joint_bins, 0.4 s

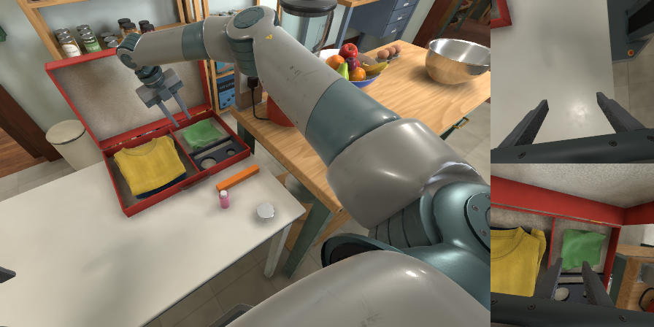R joints 96 14 -112 57 94 -86 41, 772 -201 126, 1 -28 -96, 1 -96 28, 40. L joints 111 60 -119 137 89 -75 -16, 425 295 142, 0 0 -100, -100 -1 0, 100. Torso joints 702. Base. Camera 121 -41 624, 54 -36 -76, -55 -83 0

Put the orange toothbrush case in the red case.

129 134 132 133 130 130 126 80 128 128 128 128 128 128 128 199 128 128 128 128
